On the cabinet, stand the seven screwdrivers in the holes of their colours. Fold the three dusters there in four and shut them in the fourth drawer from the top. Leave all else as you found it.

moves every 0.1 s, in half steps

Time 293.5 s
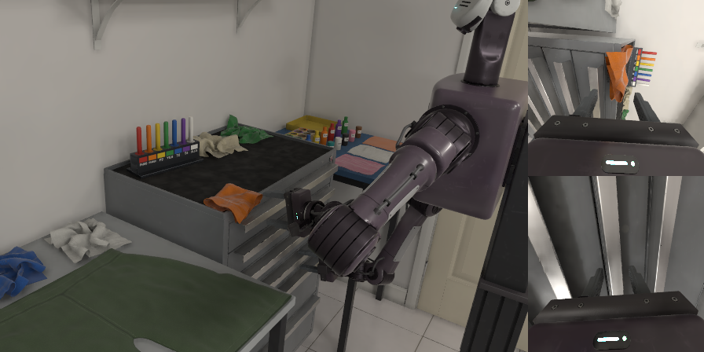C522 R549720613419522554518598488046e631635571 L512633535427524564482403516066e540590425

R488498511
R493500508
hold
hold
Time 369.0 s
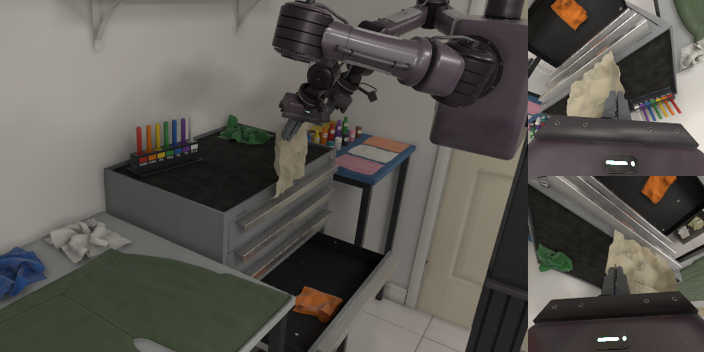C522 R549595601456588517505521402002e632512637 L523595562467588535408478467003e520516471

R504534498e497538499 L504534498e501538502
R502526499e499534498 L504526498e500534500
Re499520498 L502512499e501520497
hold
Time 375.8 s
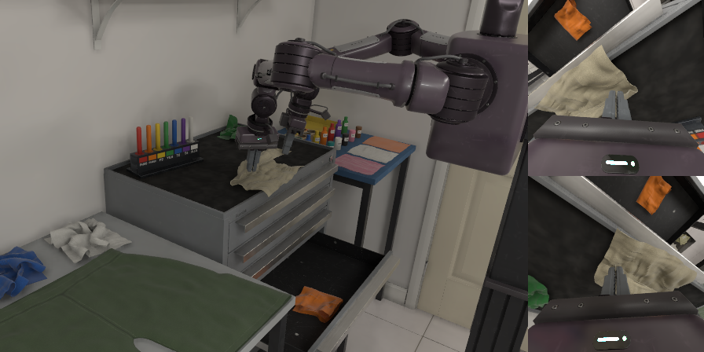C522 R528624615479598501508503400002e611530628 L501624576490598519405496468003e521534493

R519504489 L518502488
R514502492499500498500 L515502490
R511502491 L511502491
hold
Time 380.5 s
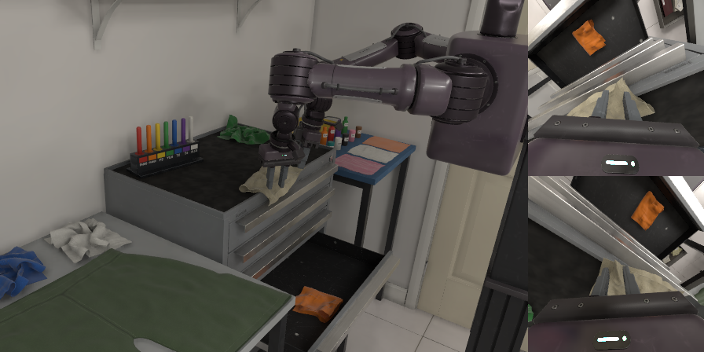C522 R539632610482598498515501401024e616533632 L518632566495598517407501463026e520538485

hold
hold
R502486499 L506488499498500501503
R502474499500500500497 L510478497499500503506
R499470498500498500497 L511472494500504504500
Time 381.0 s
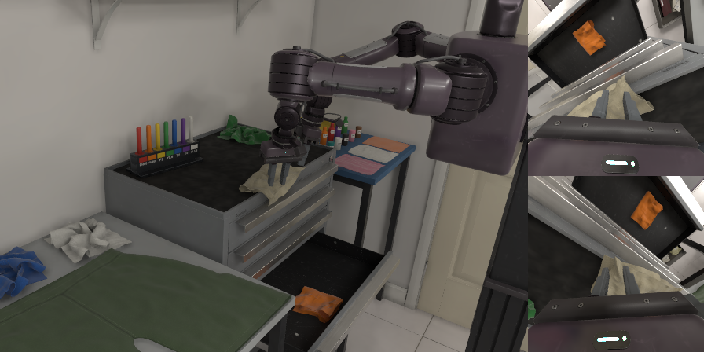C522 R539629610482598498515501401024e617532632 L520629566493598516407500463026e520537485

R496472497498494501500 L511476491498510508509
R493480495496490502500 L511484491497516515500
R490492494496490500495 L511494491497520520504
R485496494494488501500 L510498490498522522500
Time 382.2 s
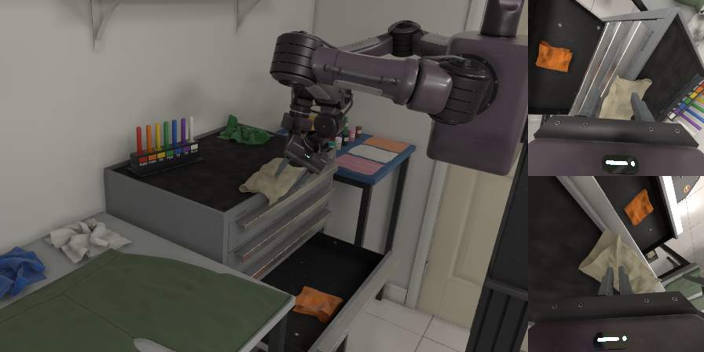C522 R530624607482597481543490410009e613531629 L526626561458587524412454511054e521530489

R488496495495486503503 L513496491498524522500
R493498495496492502503 L509498495498514513500e497520499
R501498497500498500503 L506498499500504504500e493544483
R502498499500500500503 Le493556474
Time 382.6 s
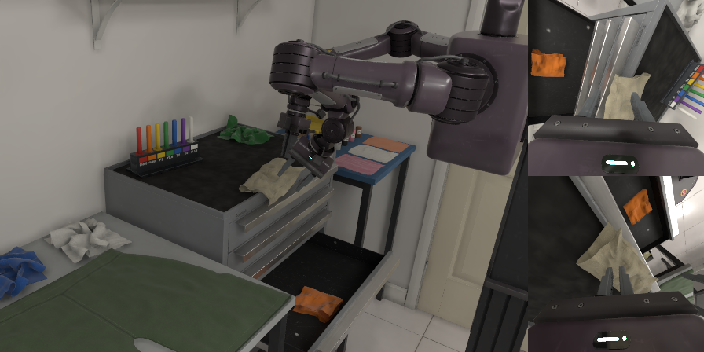C522 R528624607483596477549488414012e611531628 L527625561452583528419446522054e520534488

R502498499500500500496 L501500497e494556473
Le501558477
R504498498500500500488 L502498499500500500503e503554480
R497498495498496501500 L505498497500508509500e505536488
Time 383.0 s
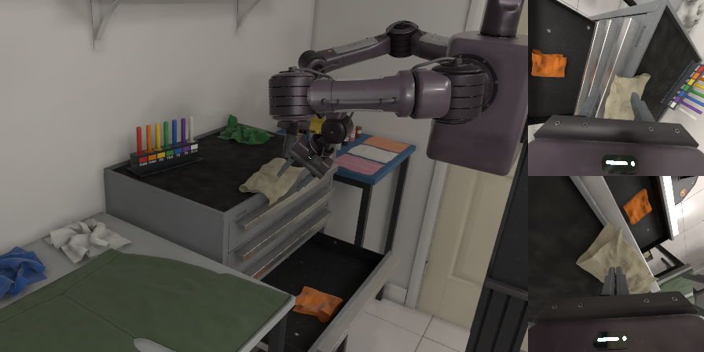C522 R527624606483596477549488414000e611532628 L527625560452583529419445522055e520546483

R488498491495488503500 L509498495500516521500
R478504476493482508500 L507504496502514529500
R468506458493478513500e474510482 L501510502508508532500
R466508450493476516500e474510478 L499514503511504533500
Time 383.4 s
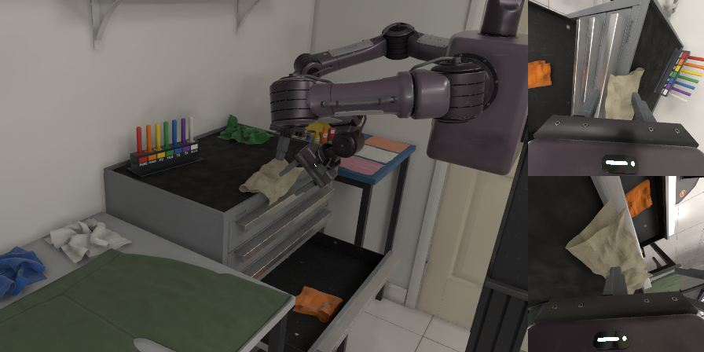C522 R521625600480593469562488423000e607533626 L527627560438569536436428526057e521550486

R464508447494476517500 L498516501511502533500e510546522
R466510446494476517500 L498514501514502533500e517552514
R465508449492476518500 L499512503514502533500e514542513
R466508446492476518500 L502510504514502533500e513526520
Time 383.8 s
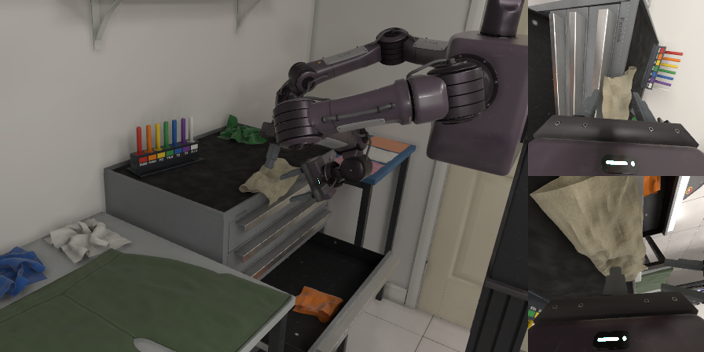C522 R513627589475588460577493436000e603536621 L526631561423548543456412520057e524561488

R465506449494476517500 L504510503511502533500e511512533
R470506455494480515500 L503508501509502529500e510508535
R477506462493484513500 L503506501509504525500e512510534
R484504470494486510500 L503506501508502518500
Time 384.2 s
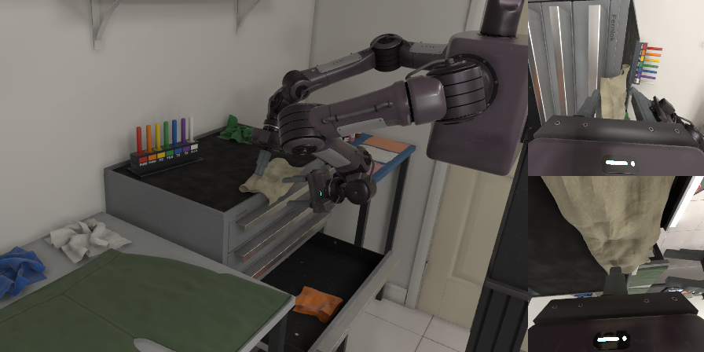C522 R506629579473583452586498449000e598541616 L526633561416527547476404513057e527565494

R488502479497490506500 L503504501505500513500
R494500489 L503502501504500507500
R502498495
hold
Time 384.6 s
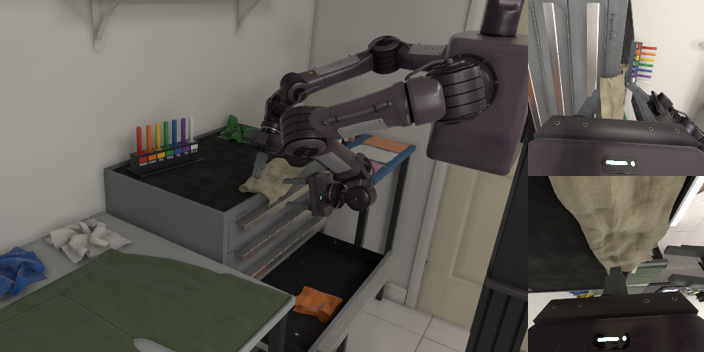C522 R504630577473582450588500452000e596542614 L526634562415522548480403511057e528567496

hold
R502504499
R500510500
R500518500499498503500
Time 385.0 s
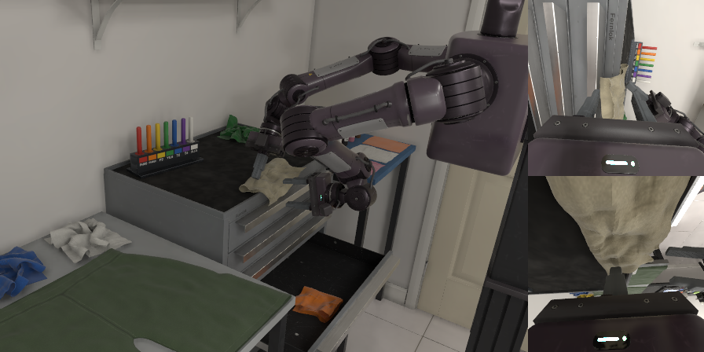C522 R504631577473582450588500452000e596543613 L526634562415523548480403511057e528567496

R498522501
R499520498
R499516498
R502512499
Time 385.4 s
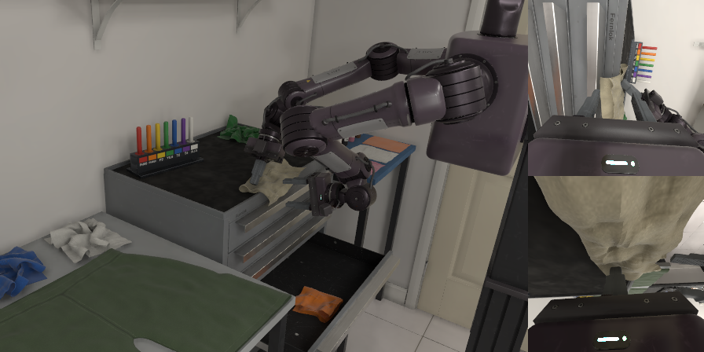C522 R503636577472582450588500452000e595546611 L526634562415523548480403511057e528567496

R501508502
hold
hold
hold
R502500499
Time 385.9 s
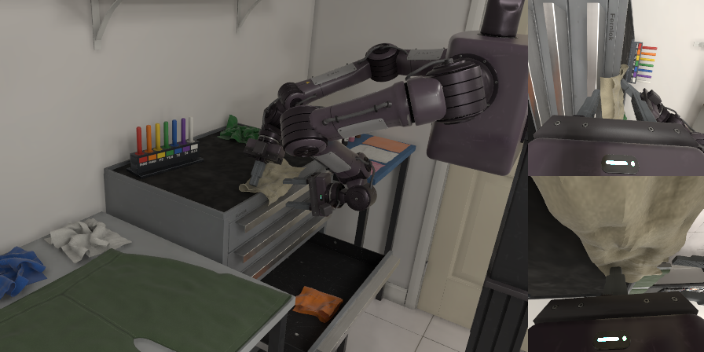C522 R503637577472582450588500452000e595547610 L526634562415523548480403511057e528567496

R500500500
R498500501
R496500502
R495500503
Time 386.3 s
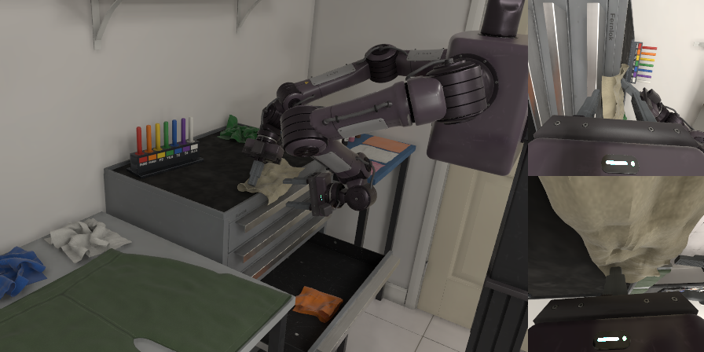C522 R501637578472582450588500452000e594547609 L526634562415523548480403511057e528567496

R495500503500502500500
R497500499
R500500500
R500500500
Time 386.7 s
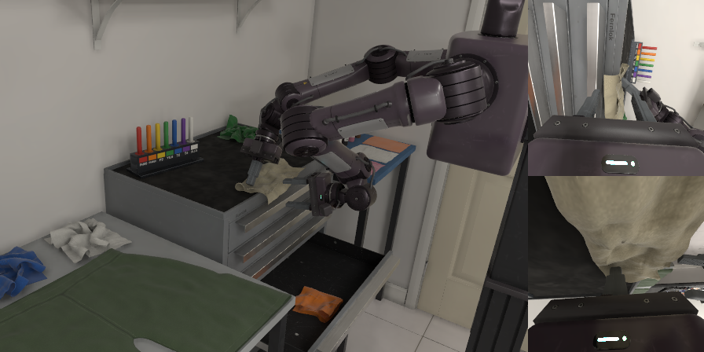C522 R500637578472582450588500452000e593548608 L526634562415523548480403511057e528567496

hold
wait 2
R503500501
R498500501
R496500502
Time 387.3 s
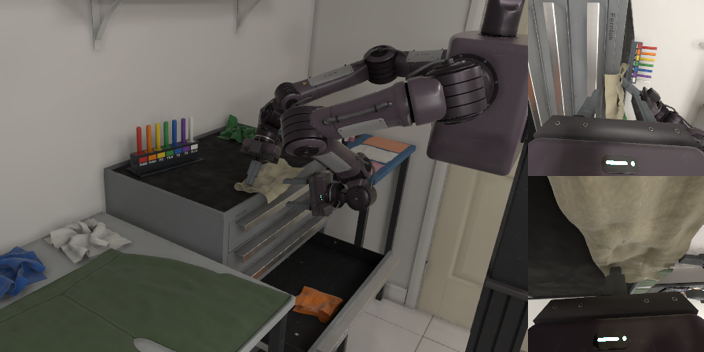C522 R500637578472582450588500452000e592548607 L526634562415523548480403511057e528567496

R498500501502500499500
R501500502
R501500502
hold
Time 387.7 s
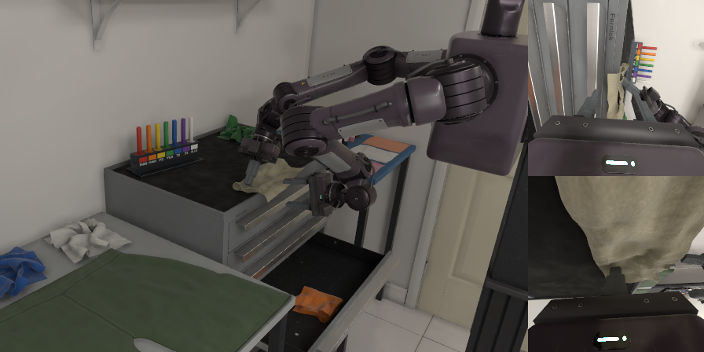C522 R499637579473582450588500452000e591548605 L526634562415523548480403511057e528567496

hold
hold
L496500500
L488502502
L481506506498502501500
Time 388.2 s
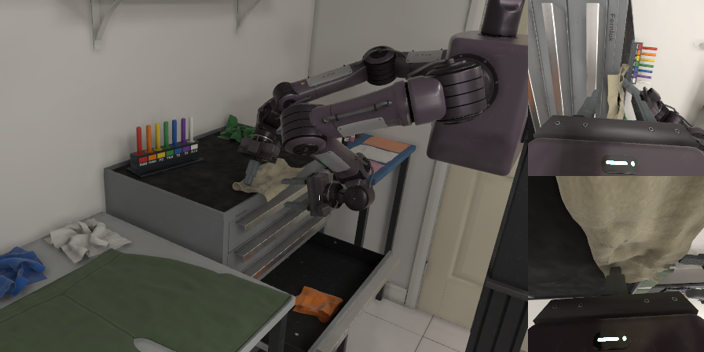C522 R499637579473582450588500452000e591548605 L524634562415523548480403511057e528566497

L476508506
L473506508
L472504511
L473502513
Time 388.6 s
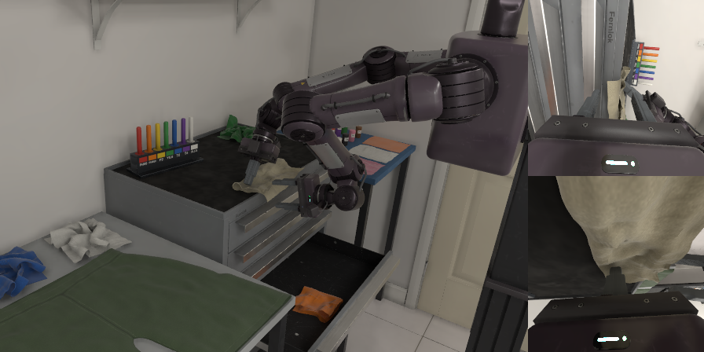C522 R499637579473582450588500452000e591548605 L519636564416523549481403512057e528560504

R504500500 L475500514
L480498513
L483498511
L488498507
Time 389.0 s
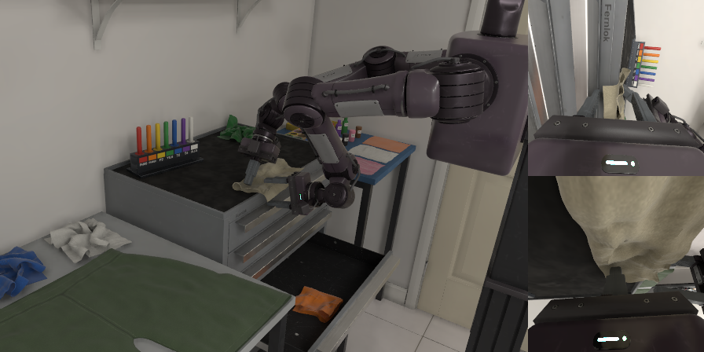C522 R499637579473582450588500452000e591548605 L513636567416523549481403512057e530555510

L491498505
hold
hold
L504498498
hold
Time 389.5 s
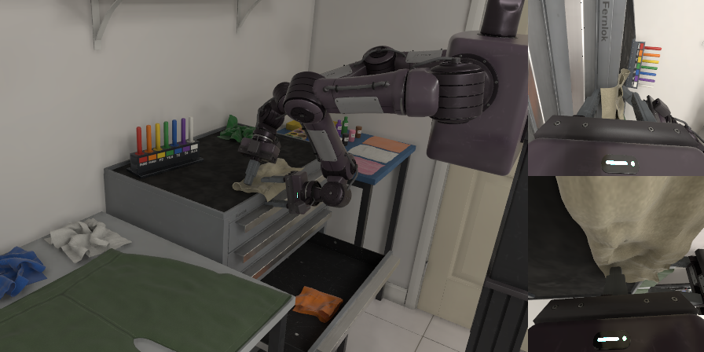C522 R499637579473582450588500452000e591548605 L511636568415523548481403512057e530553512

hold
hold
hold
L506498499
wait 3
L504496498500500500490
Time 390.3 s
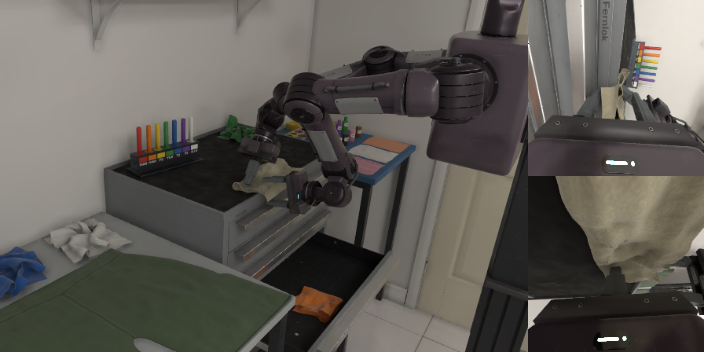C522 R499637579473582450588500452000e591548605 L511636568415523548481403512057e530554511

L504492498503500501474
L504490498
L505490497500500500460
L505490497500500500460
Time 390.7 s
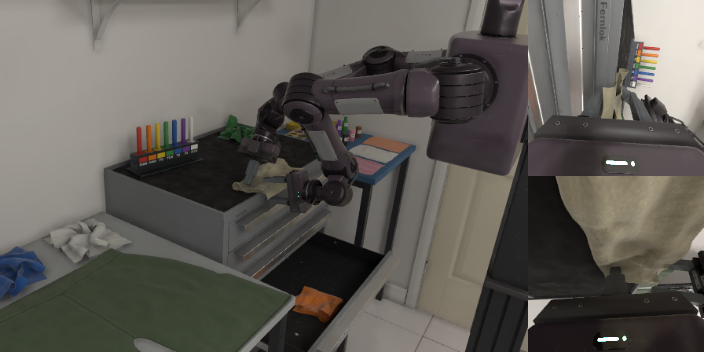C522 R499637579473582450588500452000e591548605 L512634568415522549481402511041e529553510

L504494498500500500460
L502500499
L503502501
hold
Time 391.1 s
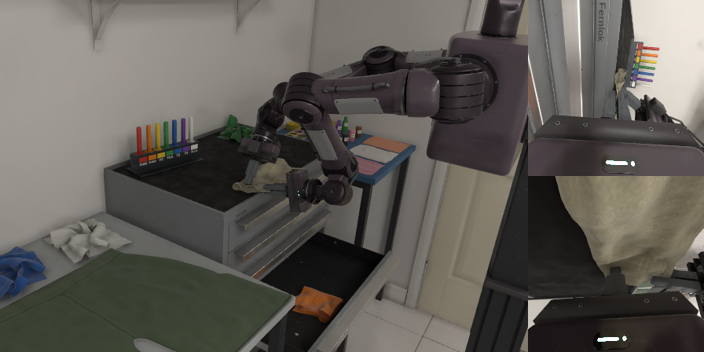C522 R499637579473582450588500452000e591548605 L512634568415522549481402511003e529553510

L504500498
hold
hold
hold
R505490504
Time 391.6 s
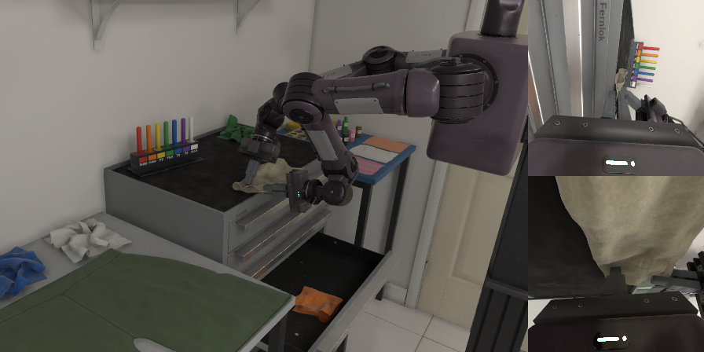C522 R499637579473582450588500452000e591548605 L512635567415522549481403511003e529553510

R507478508500498500500
R511470519502492504500
R517468527505484509500
R518474533508476514500
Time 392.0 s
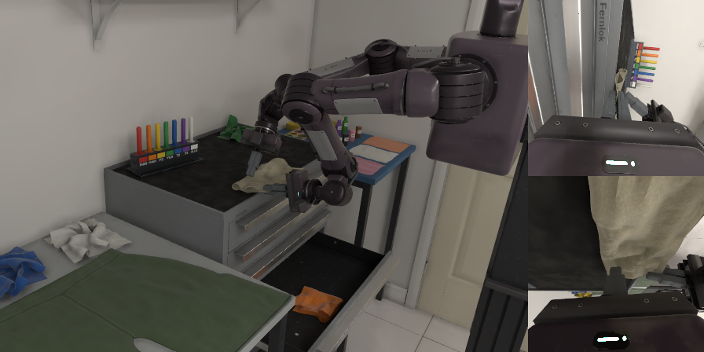C522 R500631584473582450592505460000e593544609 L512635567415522549481403511003e529553510

R519484535509470516500 L504498500
R519488535509470516500
R518488533508470514500
R516490532509470516500
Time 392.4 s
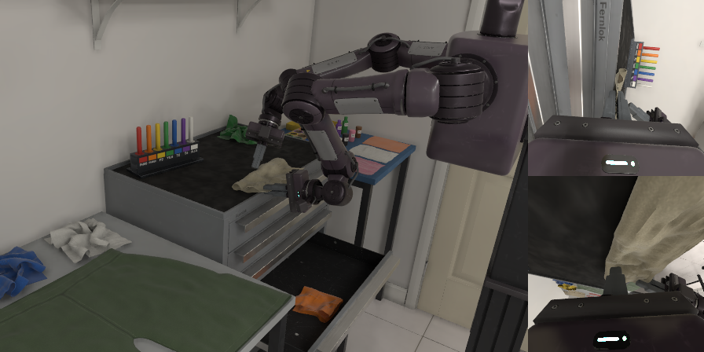C522 R504629591475582449597517480000e595540613 L512635568415522549481403511003e529553510

R515494526509470516500
R513500520509470516500
R511502517509470516500
R510504515509470516500
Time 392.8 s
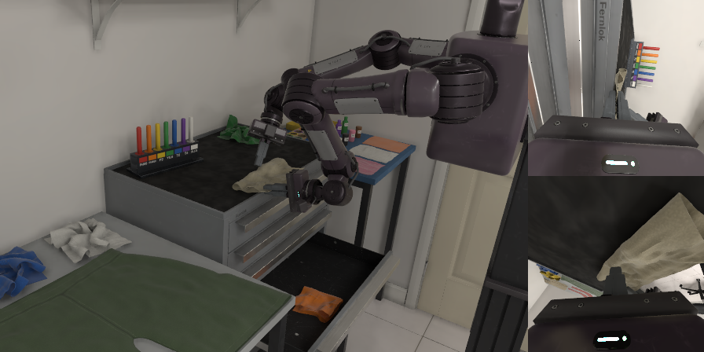C522 R506629596477583449595529505000e596538614 L512635568415522549481403511003e529553510

R509504513509470516500
R509504513509472516500
R509502513508470518500
R510502515507470517500
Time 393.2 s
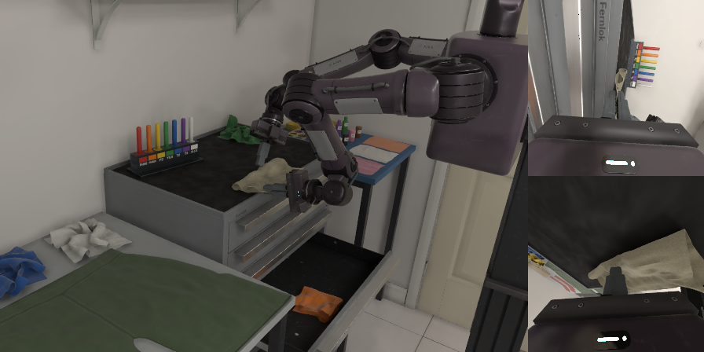C522 R507630600478583449585541531000e596538614 L512635568415522549481403511003e529553510

R510504515509472516500e496520493
R509508511508476514500
R510514510506480511500
R507520505
